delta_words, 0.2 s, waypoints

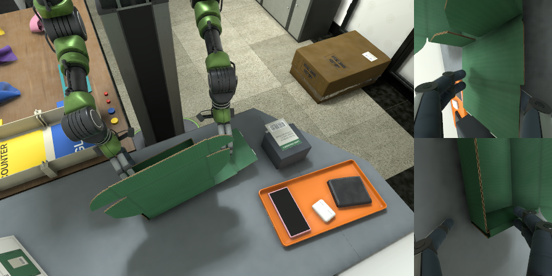R -240 760 376, 44 83 -35, 30 -50 -81, 105, tips 0 -61 145, 12 60 147, -12 61 146. L 58 768 463, 10 68 -73, -9 73 67, 61, tips 0 40 146, 12 -38 147, -12 -38 146. Base. Camera 821, 0 84 55, 100 0 0

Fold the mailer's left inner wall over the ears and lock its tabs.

R right 6 down 14 away 8 tipaway 4 tipleft 1 close 14t500500500i500500500m500458500 L right 9 up 5 away 3 cw 1 open 1t500499500i500500500m500499501 B500500500
